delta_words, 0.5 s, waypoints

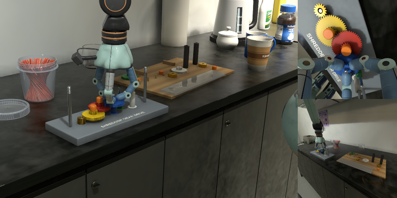R -76 397 1067, -1 100 0, 13 0 99, 12, tips 0 -15 132, 11 6 133, -13 6 132. Base. Camera 447, 1 34 94, 100 -3 0

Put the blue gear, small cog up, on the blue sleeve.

R down 1 open 5t500496500i503502500m497502500 B500500500
